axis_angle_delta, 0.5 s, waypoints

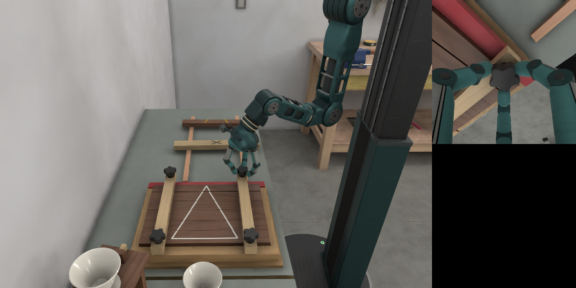R 365 161 107, 0 1 -100, -94 -34 -1, 36, tips 0 -25 153, 21 12 153, -25 14 153. Base. Camera 380 1050 739, 7 -85 -52, -100 -8 -1

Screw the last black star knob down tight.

position: -0.1 -0.1 0.0; rotation: 0.00 0.01 -1.00 12.6; gripper: 1.7; thumb: 0.0 2.4 -1.3; index: -3.0 -1.8 -2.1; middle: 3.1 -1.8 -1.8
base: 0.0 0.0 0.0
